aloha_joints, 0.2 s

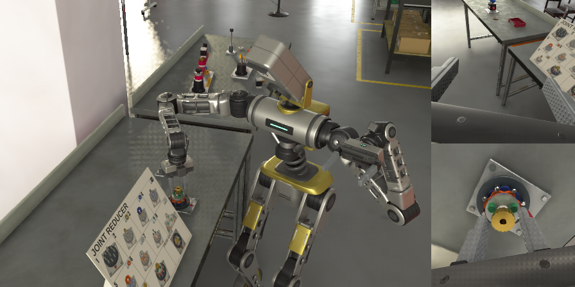R joints 78 62 -83 117 -96 90 167, 385 -253 900, 0 0 -100, -92 38 0, 38. L joints 16 57 53 143 -101 96 17, 342 357 1210, 95 -11 -29, -14 -98 -10, 110. Torso joints 389. Base. Camera 1437 781 1951, -67 -54 -50, -64 77 2
[0.281, 1.003, 0.925, 2.495, -1.766, 1.679, 0.304, 1.00, 1.369, 1.088, -1.449, 2.049, -1.680, 1.563, 2.919, 0.35, 0.389, 0.000, 0.000, 0.000]

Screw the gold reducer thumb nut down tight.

[0.281, 1.003, 0.925, 2.495, -1.766, 1.678, 0.304, 1.00, 1.369, 1.088, -1.449, 2.049, -1.680, 1.563, 2.919, 0.39, 0.389, 0.000, 0.000, 0.000]
